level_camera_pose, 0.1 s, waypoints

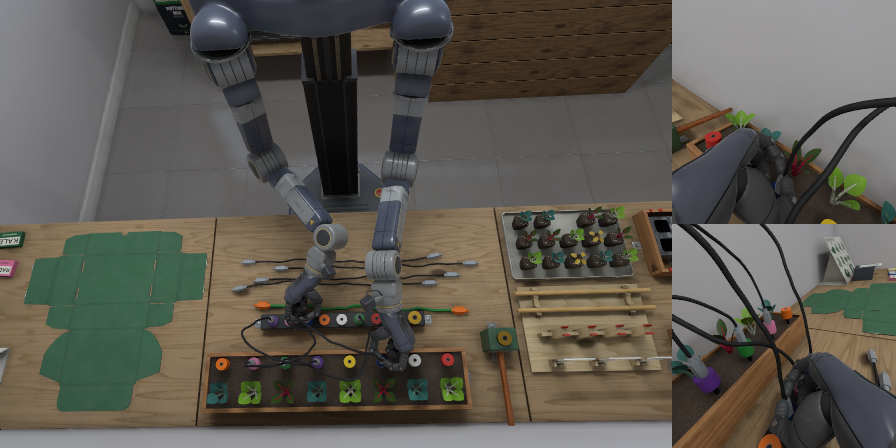R -133 1081 159, 18 70 -69, -97 0 -25, 0, tips 21 39 105, 21 58 106, 7 45 63, -10 43 56, -22 42 51. L 51 1014 52, -43 69 -58, -79 2 61, 0, tips 21 -37 105, 21 -57 105, 7 -45 63, -10 -42 56, -22 -41 51. Base. Camera 1143, -5 93 37, 100 5 0
R467770290518570431403500475000t500500500i500500500m500500500r500500500l500500500 L513753263457569442421502561000t500500500i500500500m500500500r500500500l500500500 B500500500

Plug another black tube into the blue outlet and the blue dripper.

R467774290518571431403500475001t498510495i500491497l501499501 L513760263457571444421500561001t498489495i500510496m500500499r500498499l500499499 B499500499
